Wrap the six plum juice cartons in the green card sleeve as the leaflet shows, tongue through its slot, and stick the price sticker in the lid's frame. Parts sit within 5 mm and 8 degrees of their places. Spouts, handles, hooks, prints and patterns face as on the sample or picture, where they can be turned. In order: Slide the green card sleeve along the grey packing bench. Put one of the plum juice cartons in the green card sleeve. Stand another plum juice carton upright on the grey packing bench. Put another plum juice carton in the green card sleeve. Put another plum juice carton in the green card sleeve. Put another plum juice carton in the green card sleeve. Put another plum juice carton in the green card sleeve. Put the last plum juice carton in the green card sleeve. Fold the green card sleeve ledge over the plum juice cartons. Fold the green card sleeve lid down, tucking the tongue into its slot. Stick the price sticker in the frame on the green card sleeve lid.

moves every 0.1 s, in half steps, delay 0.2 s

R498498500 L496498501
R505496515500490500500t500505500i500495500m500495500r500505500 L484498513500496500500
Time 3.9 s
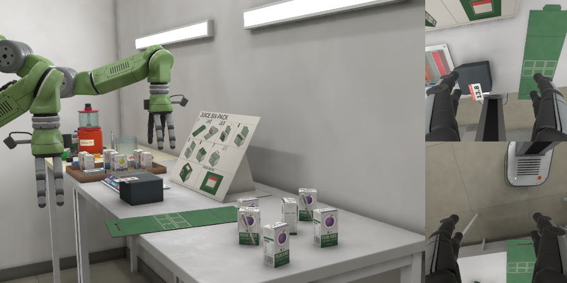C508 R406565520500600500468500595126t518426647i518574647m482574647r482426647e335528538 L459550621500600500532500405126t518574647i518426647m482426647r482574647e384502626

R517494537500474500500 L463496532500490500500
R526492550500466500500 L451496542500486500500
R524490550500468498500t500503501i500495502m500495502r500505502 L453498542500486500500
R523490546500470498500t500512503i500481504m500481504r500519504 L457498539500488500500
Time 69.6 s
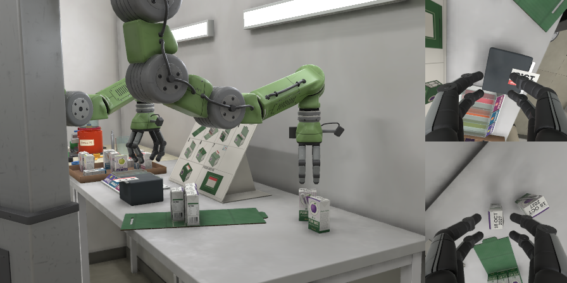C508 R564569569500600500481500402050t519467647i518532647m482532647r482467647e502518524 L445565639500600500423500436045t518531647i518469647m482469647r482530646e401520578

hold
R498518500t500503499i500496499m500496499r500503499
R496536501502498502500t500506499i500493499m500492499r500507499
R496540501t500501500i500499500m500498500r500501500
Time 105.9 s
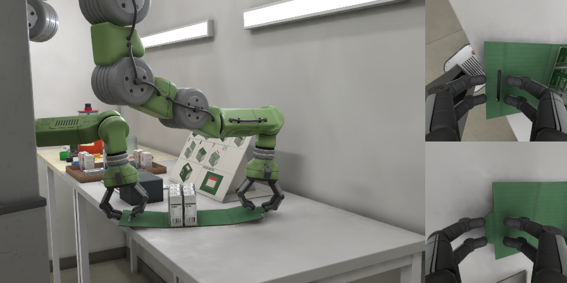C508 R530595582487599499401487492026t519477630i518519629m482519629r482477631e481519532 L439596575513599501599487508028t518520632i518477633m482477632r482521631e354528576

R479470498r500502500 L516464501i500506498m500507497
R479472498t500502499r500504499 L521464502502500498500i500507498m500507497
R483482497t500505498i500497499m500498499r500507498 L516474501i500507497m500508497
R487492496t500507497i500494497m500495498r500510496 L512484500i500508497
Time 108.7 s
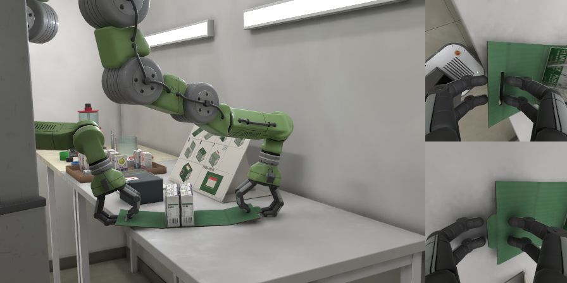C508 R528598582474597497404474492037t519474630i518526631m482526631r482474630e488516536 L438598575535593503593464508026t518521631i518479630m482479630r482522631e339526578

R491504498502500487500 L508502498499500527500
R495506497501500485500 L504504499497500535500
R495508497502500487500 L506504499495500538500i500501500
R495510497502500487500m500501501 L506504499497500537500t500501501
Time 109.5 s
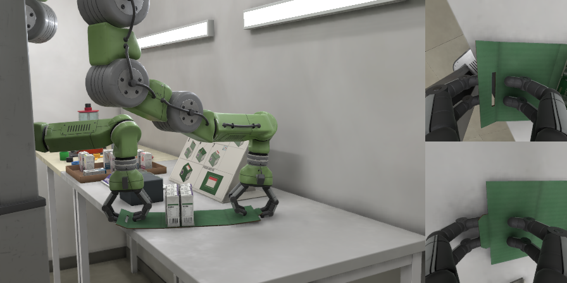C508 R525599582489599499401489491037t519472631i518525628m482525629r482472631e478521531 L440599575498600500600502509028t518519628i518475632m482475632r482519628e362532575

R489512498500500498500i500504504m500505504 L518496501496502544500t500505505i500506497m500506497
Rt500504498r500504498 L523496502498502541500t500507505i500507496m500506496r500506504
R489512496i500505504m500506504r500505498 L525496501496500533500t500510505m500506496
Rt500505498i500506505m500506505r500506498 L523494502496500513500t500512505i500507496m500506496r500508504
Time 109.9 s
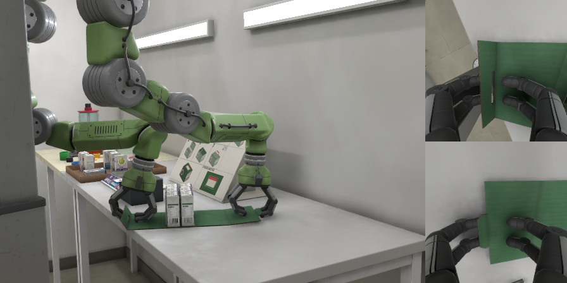C508 R525599582491600500401491491037t518471632i518523628m482524629r482471632e477521530 L441598575471596498595529508023t518515628i518476632m482476632r482518630e381531575

R487512496i500507505m500507505 L521494502498502492500t500513505i500506496m500506496
Rt500505498i500508505m500507505r500506498 L516496501502502477500t500511503r500506502
Rt501505498i500508505m500508505r500506498 L513494502504500467500t500507502
Ri500508505 L510492500503500463500t500503501i500506497r500502500
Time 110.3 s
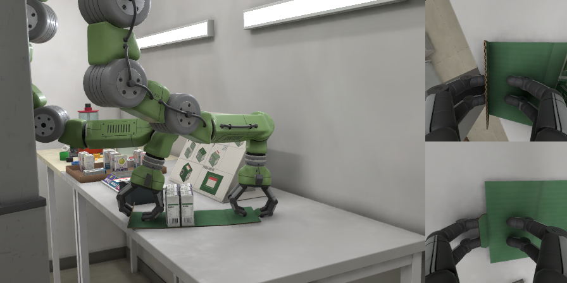C508 R525599582491600500401491491036t518472631i518524629m482525630r482472631e476522530 L445596575470595497595531508030t518524632i518478631m482478630r482523633e388530575

Rt501505498i500508505m500508504r500506498 L513492502504500458500t500495498r500497498
Ri500508504 L513494502504500458500t500493497m500507497
L512496500504500458500i500508497m500508497r500496498
R491510496i500508503 L510498500504500456500t500497499
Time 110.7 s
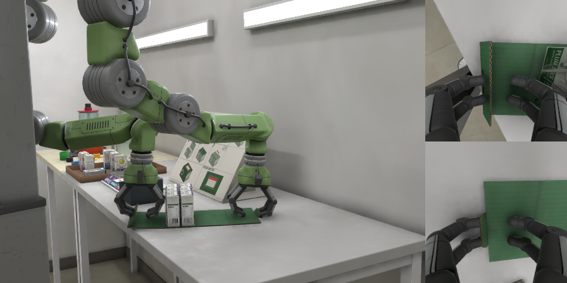C508 R525599582491600500401491491036t519473631i518526631m482527631r482473631e476522530 L448595575497600500600503509033t518526633i518477630m482477630r482524632e375533575

Rr500505498 L508502500502500457500i500505499m500505499
R491508496m500505502 L504506499503500461500i500503500m500503500
R493508497m500504502r500504498 L500512498504500467500i500501501m500500501
R495508497 L498518498502500477500i500499502m500499502
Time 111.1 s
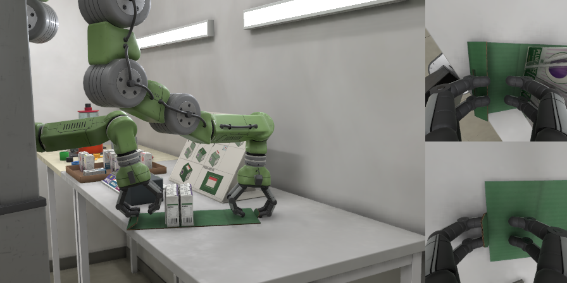C508 R525600582491600500401491491037t519475630i518527631m482529631r482475631e476522530 L451595576526597502596474508022t518522631i518483628m482483627r482522631e359533575

Rt499502499m500503502r500503498 L496520499i500497503m500497503
R497508496i500505502m500502501 L496516499i500495504m500495504
Rt499501498m500501501r500502498 Li500494504m500494504
Rt500501499i500504502m500500501 Li500493504m500493504
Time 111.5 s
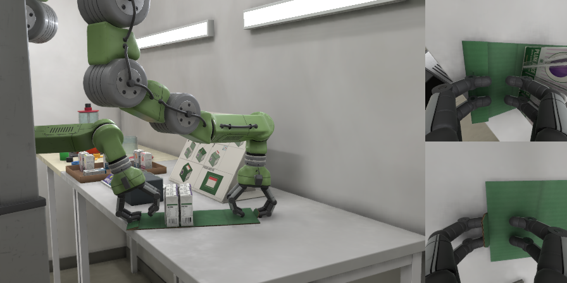C508 R525600582491600499401491491037t518475630i518528631m482530631r482475630e477521530 L451597576538592504592462508021t518522631i518485628m482485628r482522631e351532576

Rt500500499m500499501r500501498 Li500492504m500492504
Ri500503502 Li500491504m500491504
Rt500500499m500498501r500501499 Li500490504m500490504
Ri500502502m500497501r500501499 Li500490504m500490504
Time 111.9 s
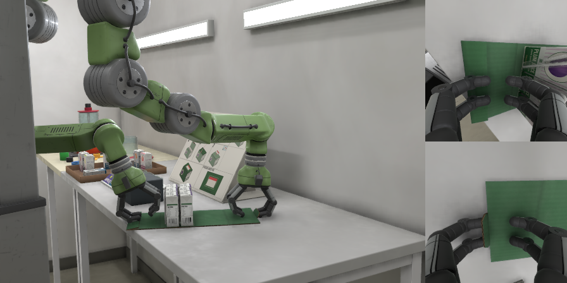C508 R525600582490600499401490491037t518475630i518529631m482530631r482475630e477521530 L451597576538593504592462508022t518522631i518483629m482483629r482522631e351533576

R497506496499500496500t500499500 L492506500498500502500t500502500i500486503m500486504r500503500
R499506496501500494500m500496501 L492492500499500515500t500505500i500483503m500483504r500505500
R502504498500500492500r500501500 L487484498499500525500i500483503m500483503
R504504497500500492500t501500500i500502503m500496501 L477488496498500531500i500488501m500488501
Rm500496501 L469502496497500529500i500494500
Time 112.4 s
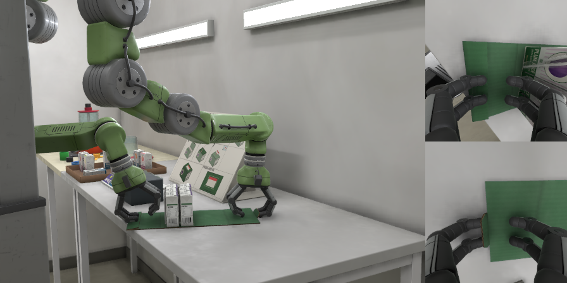C508 R525600582491600499401491491038t518474630i518528631m482529631r482474630e476522529 L451596576535593503593464508029t518523631i518478630m482478631r482523631e353533576

Ri500500502m500496501 L469512496498500519500i500505499m500501500
R502506498499500496500 L475518497500500510500i500509499m500508499
Rt500501500i500499502 L487524498500500508500i500509498m500509498
Ri500498502 L502524500499500506500m500507498
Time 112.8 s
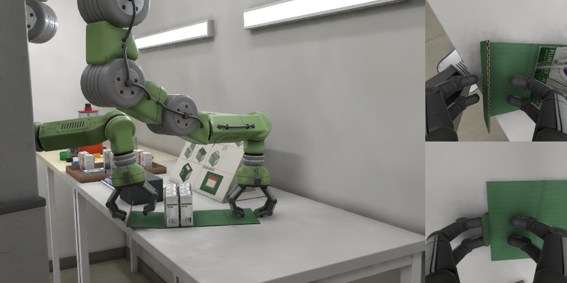C508 R525599582494600500401494491040t519473631i518529631m482526631r482473631e475522529 L445596575516599501598484508047t518527631i518464632m482464633r482526631e358533575

Ri500498501m500499500 L512516500
R499506496500500492500t500502499 L514508499500500502500t500501500m500501500
R497506496502500477500i500497501 L510506500t500499499i500503500m500505498r500496499
R493504497504500469500i500497501m500501500 L508506500t500496498i500507499m500511496r500492497
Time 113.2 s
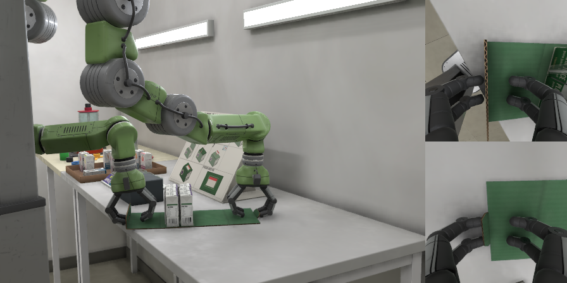C508 R525599582495600499400495491040t519473631i518529631m482525631r482473631e475522529 L444600575511599501599489508037t518527631i518473629m482471631r482526630e360534575

R491500496503500475500t499502499i500497502m500502501r500502498 Lt500493497i500512497m500516494r500488495
R489500496502500487500 L509504502i500510498r500491497
R487504496500500498500m500504502r500503498 L513504502t500498500i500505500m500511497r500498500
R485506497499500506500t500503498 Lt500502501i500501501m500507498r500504502
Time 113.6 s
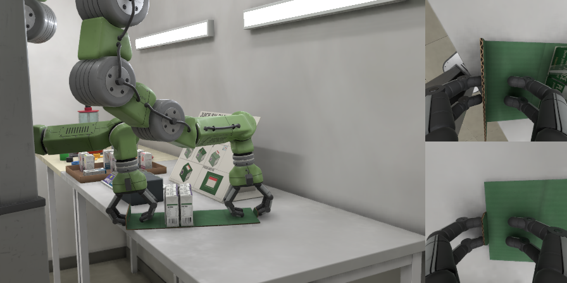C508 R524598582511599501401511492037t519473631i518525630m482523630r482473631e467525524 L444600575510599501599490509031t518523629i518476628m482471630r482519628e362534575

R483504497500500510500i500503502m500504501r500504498 Lt500504502i500499502m500506499r500506503
R483504497499500515500 Lt500505502i500499502m500505499r500506502
R481506498499500516500t500505499i500503501m500501500 Li500499503m500505500r500505502
R481508498499500516500i500501499m500499499r500506498 Lt500503501m500505499
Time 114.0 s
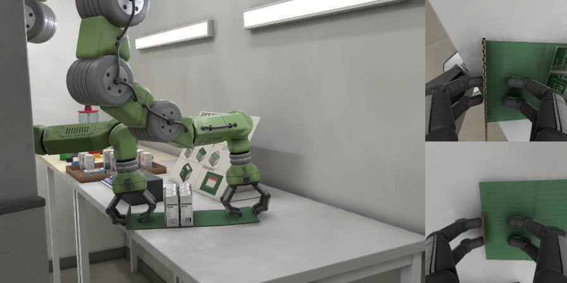C508 R522598582510600501401510492037t518471631i518524632m482526631r482472631e467525523 L444600575510599501599490509030t518522628i518476627m482470630r482518628e362534575

R483514497498500519500t500501500i500494497m500496498r500505498 L506504501i500500502r500503501
R487516496498500519500t500504499i500490496m500492497r500509498 L502504502t500502501i500501502r500503501
R487516498499500515500t500503499i500492497m500494498r500507498 Li500502502r500502501
R487506496498500511500 L500504502t500498500i500505501m500509498r500498500
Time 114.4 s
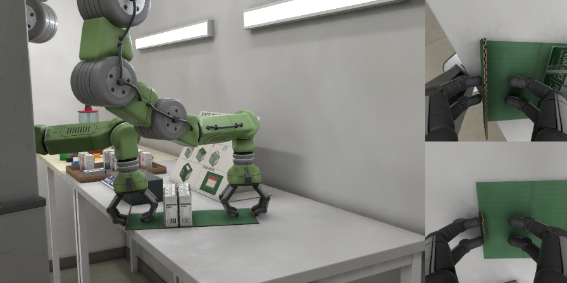C508 R521598581499600500400499491041t518469632i518525631m482527631r482470630e470524525 L445600575510600501599490509037t518526630i518472628m482468631r482522629e362534575

R485478497498500511500r500506500 Lt500496499i500508500m500512497r500495499
R489452498498500511500 L502504502500500500500t500495498i500510499m500514495r500493497
R502442500498500511500t500504499i500497500m500497500r500508499 L502502502t500497499i500508500m500511496r500495498
R518460501499500515500t500501500i500511502m500508502r500496501 L504498501501502496500i500505500r500498499
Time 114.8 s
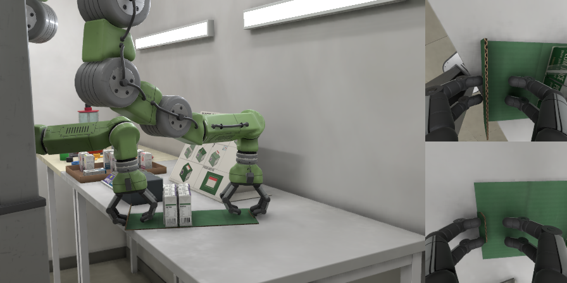C508 R519597581492600500401492491031t518470631i518518628m482521629r482472629e472522527 L444600575510599501599490509035t518525630i518474628m482470631r482522629e361534575

R535490503499500518500m500508502r500495501 L502494502500502490500t500502501i500500501m500505498r500504501
R537522503498500519500 L500490502501500484500t500505502i500495503m500500499r500509503
R523548502499500515500 L498486500502500479500t500506502i500493503m500498500r500511503
R508552500500500508500 L496486499502500481500i500493502m500498500
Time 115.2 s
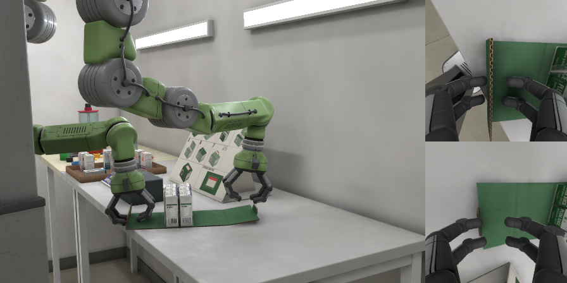C508 R521588581484599499402484491032t518473630i518521630m482523630r482476630e478518530 L443600575511599501599489508027t518522629i518479628m482474630r482517627e359534575

R498530498501500504500 L494492499500500490500
L494496499499500496500i500498500
hold
hold
